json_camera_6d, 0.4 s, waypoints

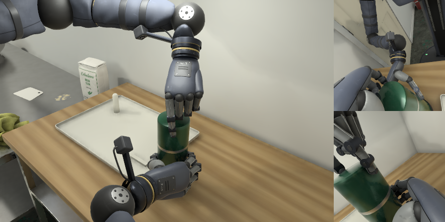R 12 115 633, -1 -15 99, 100 -3 0, 65, tips 21 9 125, 23 88 125, 5 88 125, -12 84 121, -28 84 109. L 16 22 586, -2 85 53, 10 -52 85, 45, tips 14 -6 124, 14 -87 125, 6 -45 63, -10 -43 56, -22 -42 51. Base. Camera 533, 2 -85 -52
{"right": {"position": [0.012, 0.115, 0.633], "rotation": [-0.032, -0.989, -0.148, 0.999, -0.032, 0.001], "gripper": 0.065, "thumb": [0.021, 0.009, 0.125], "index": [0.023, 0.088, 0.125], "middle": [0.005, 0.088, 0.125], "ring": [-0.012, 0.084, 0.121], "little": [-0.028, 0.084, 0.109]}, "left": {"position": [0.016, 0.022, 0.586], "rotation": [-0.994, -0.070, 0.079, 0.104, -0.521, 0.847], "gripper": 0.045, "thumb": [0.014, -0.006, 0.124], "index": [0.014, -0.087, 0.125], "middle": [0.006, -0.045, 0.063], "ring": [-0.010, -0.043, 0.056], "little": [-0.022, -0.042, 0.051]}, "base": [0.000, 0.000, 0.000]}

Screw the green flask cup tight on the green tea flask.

{"right": {"position": [0.012, 0.120, 0.637], "rotation": [-0.018, -0.990, -0.138, 1.000, -0.020, 0.011], "gripper": 0.050, "thumb": [0.021, 0.062, 0.108], "index": [0.021, 0.058, 0.121], "middle": [0.005, 0.070, 0.122], "ring": [-0.012, 0.077, 0.121], "little": [-0.028, 0.084, 0.109]}, "left": {"position": [0.016, 0.023, 0.586], "rotation": [-0.750, -0.363, 0.553, 0.661, -0.381, 0.646], "gripper": 0.031, "thumb": [0.015, -0.030, 0.122], "index": [0.017, -0.064, 0.123], "middle": [0.006, -0.045, 0.063], "ring": [-0.010, -0.043, 0.056], "little": [-0.021, -0.042, 0.051]}, "base": [0.000, 0.000, 0.000]}
